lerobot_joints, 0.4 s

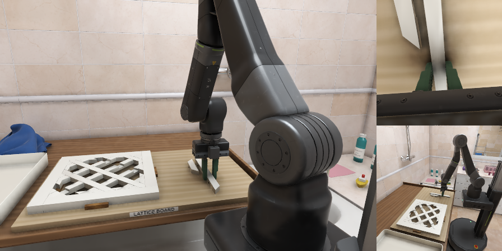R joints -13 41 117 0 22 19, 402 10 835, 0 0 -100, -11 -99 0, 21. Torso joints 473. Base. Camera -267 312 1201, 92 -31 -26, -32 -95 1
{"j1.pos": -12.6, "j2.pos": 41.0, "j3.pos": 116.7, "j4.pos": 0.0, "j5.pos": 22.2, "j6.pos": 18.8, "grip.pos": 19, "t1.pos": 473.1, "forward.pos": 0.0, "left.pos": 0.0, "turn_left.pos": 0.0}

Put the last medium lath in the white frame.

{"j1.pos": -13.2, "j2.pos": 37.6, "j3.pos": 116.3, "j4.pos": 0.0, "j5.pos": 26.1, "j6.pos": 18.8, "grip.pos": 0, "t1.pos": 473.1, "forward.pos": 0.1, "left.pos": 0.1, "turn_left.pos": 0.0}
